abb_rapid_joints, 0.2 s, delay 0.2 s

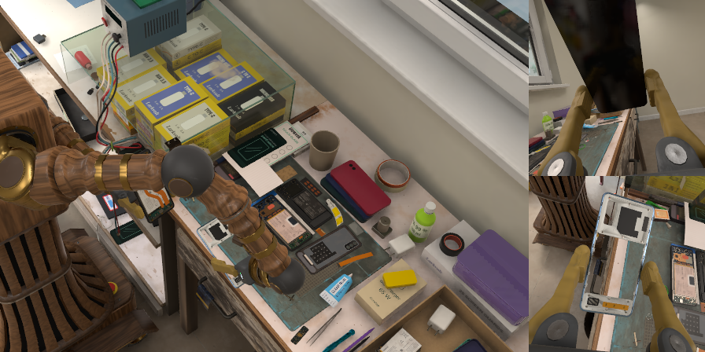R joints 123 41 -34 76 36 -87 17, 345 -489 127, -2 76 -65, 100 1 -2, 71. L joints 30 -6 98 81 22 -29 6, 266 -300 181, 8 -86 50, -100 -9 0, 72. Torso joints 302. Camera -170 -1094 1465, 42 44 -80, 78 -62 7
T_ROB_R: MoveAbsJ [123.5,40.9,-34.3,76.2,35.6,-86.6,17.0], vmax, fine, tool0;
T_ROB_R: g_MoveTo 71.4;
T_ROB_L: MoveAbsJ [29.9,-6.4,97.8,81.2,22.4,-28.7,5.9], vmax, fine, tool0;
T_ROB_L: g_MoveTo 72.1;
Set_torso [301.7];

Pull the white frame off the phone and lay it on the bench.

T_ROB_R: MoveAbsJ [110.4,41.0,-30.4,61.0,38.1,-75.5,21.0], vmax, fine, tool0;
T_ROB_R: g_MoveTo 60.2;
T_ROB_L: MoveAbsJ [29.9,-6.5,97.8,81.1,22.4,-28.8,6.0], vmax, fine, tool0;
T_ROB_L: g_MoveTo 60.0;
